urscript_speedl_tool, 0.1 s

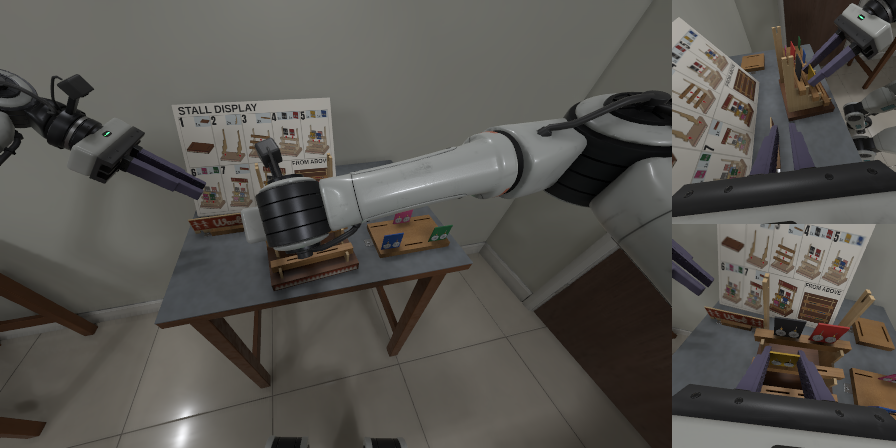R -95 319 343, -21 68 70, 96 0 29, 47. L -297 276 395, 69 70 15, 21 0 -98, 20. Base. Head 1 44. Camera 1248, 0 69 72, 100 0 0

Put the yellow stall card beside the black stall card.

speedl(in_tool([0.000, 0.000, 0.000, 0.00, 0.03, -0.01]), a=5) # right
rq_move(132) # right
speedl(in_tool([0.000, 0.000, 0.000, 0.00, 0.00, 0.00]), a=5) # left
rq_move(216) # left
set_base([0.000, 0.000, 0.00])
set_head([0.00, 0.00])
